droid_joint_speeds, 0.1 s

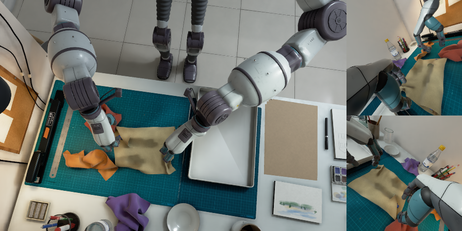R joints 49 27 -32 91 37 -84 19, 733 -164 103, -26 2 -96, 94 22 -25, 40, tips 22 28 153, 30 88 154, 6 88 154. L joints 66 39 -70 92 50 -42 21, 755 65 91, 6 -12 -99, -82 56 -11, 47, tips 21 -25 153, 30 -92 155, 5 -92 155. Torso joints 529. Base. Camera 924 78 1038, -29 -3 -96, -14 99 1

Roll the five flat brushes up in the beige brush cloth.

[0.00, 0.00, 0.00, 0.01, 0.00, 0.00, 0.00, 0.66, 0.000, 0.000, 0.000, 0.000, 0.000, 0.000, 0.000, 0.000, 0.000, -0.22, 0.03, 0.21, 0.39, -0.70, -0.48, 0.95, 0.56, 0.000, 0.033, 0.000, 0.000, -0.034, 0.000, 0.000, -0.034, 0.000, -0.001, 0.000, 0.000, 0.00]
